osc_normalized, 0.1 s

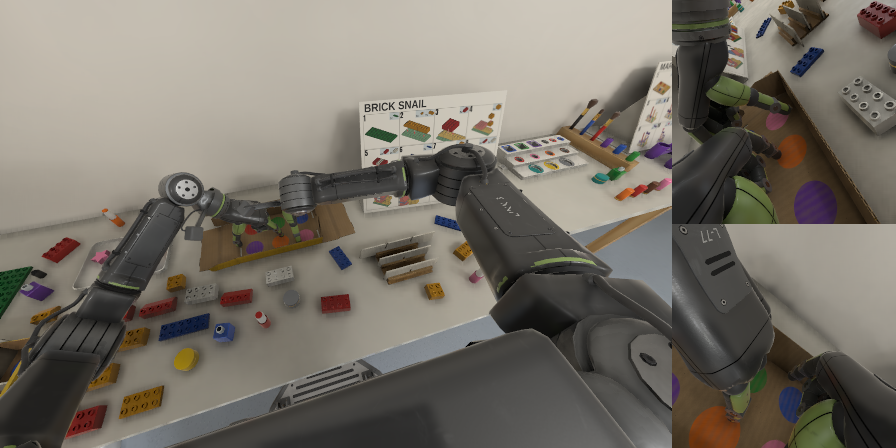R 506 -10 25, -2 1 -100, 100 3 -2, 72, tips 15 -12 123, 15 106 124, 6 43 74, -10 40 66, -22 39 60. L 487 87 13, 0 -1 -100, -3 100 -1, 67, tips 16 10 122, 15 -102 125, 6 -43 75, -10 -40 67, -21 -39 60. Base. Head -15 51. Camera 92 -19 515, 61 -16 -78, -26 -97 0

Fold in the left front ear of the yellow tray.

[0.002, 0.003, -0.029, 0.000, 0.000, 0.000, -0.49, 0.000, 0.000, 0.000, 0.000, 0.000, 0.000, 0.000, 0.000, 0.000, 0.000, 0.000, 0.000, 0.000, 0.000, 0.000, 0.000, 0.000, 0.000, 0.000, 0.000, 0.000, -0.09, 0.000, 0.000, 0.000, 0.000, 0.000, 0.000, 0.000, 0.000, 0.000, 0.000, 0.000, 0.000, 0.000, 0.000, 0.000, 0.000, 0.000, 0.000, 0.000, 0.000]
